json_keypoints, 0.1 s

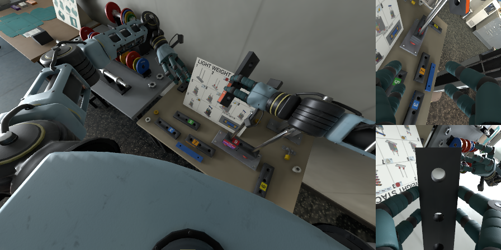R 455 -26 386, 57 70 -43, -35 68 65, 43, tips 19 -29 130, 19 30 131, -19 28 131, -19 -28 131. L 481 187 334, -43 -73 -53, -80 3 60, 58, tips 19 17 131, 19 -57 131, -19 -57 131, -19 17 131. Base. Camera 114 22 711, 42 15 -90, 34 -94 0
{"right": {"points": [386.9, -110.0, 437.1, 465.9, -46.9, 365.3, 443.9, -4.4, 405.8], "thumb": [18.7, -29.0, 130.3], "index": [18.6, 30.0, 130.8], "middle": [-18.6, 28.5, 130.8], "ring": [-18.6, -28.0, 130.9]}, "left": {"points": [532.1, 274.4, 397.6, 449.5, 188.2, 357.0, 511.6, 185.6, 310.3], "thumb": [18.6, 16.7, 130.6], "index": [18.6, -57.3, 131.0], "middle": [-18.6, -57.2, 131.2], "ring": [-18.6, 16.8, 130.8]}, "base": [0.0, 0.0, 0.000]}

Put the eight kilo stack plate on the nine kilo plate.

{"right": {"points": [359.3, -76.0, 404.0, 441.9, -2.1, 352.1, 422.3, 27.1, 384.8], "thumb": [18.6, 3.6, 117.0], "index": [18.6, -17.7, 104.9], "middle": [-18.6, -17.0, 105.2], "ring": [-18.6, 16.6, 106.0]}, "left": {"points": [539.3, 246.8, 363.0, 449.0, 160.0, 348.0, 505.3, 145.3, 296.3], "index": [18.6, -58.0, 131.1], "middle": [-18.6, -57.9, 131.3], "ring": [-18.6, 16.7, 130.9]}, "base": [0.0, 0.1, 0.000]}
